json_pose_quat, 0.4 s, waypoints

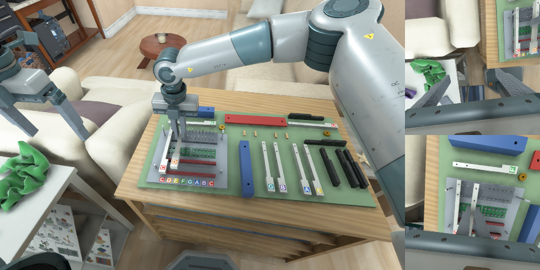R 531 124 91, -1 0 -100, 0 -100 0, 12. L 395 400 236, 0 0 -100, 0 -100 0, 128. Base. Camera 131 11 586, 64 6 -77, 9 -100 0
{"right": {"position": [0.531, 0.124, 0.091], "rotation": [0.002, 1.000, -0.002, -0.005], "gripper": 0.012}, "left": {"position": [0.395, 0.400, 0.236], "rotation": [0.000, 1.000, 0.001, -0.001], "gripper": 0.128}, "base": [0.000, 0.000, 0.000]}

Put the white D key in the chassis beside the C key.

{"right": {"position": [0.533, 0.145, 0.077], "rotation": [-0.001, 1.000, -0.001, -0.002], "gripper": 0.009}}
